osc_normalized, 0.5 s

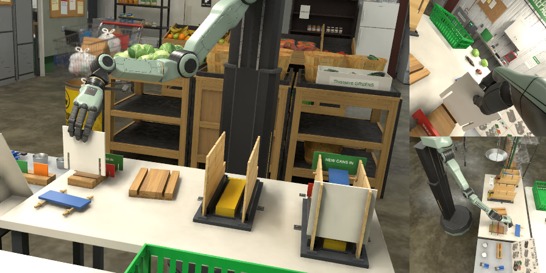R 802 -203 170, 25 -8 -96, 87 47 18, 0, tips 24 62 142, 28 81 152, 5 75 152, -16 78 146. Base. Camera 1909 780 624, -86 -42 -29, -46 88 7

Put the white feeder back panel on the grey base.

[-0.022, 0.263, 0.138, 0.014, -0.101, 0.014, 1.00, 0.000, 0.000, 0.000, 0.000, 0.000, 0.000, 0.000, 0.000, 0.000, 0.000, 0.000, 0.000, 0.000, 0.000, 0.000]
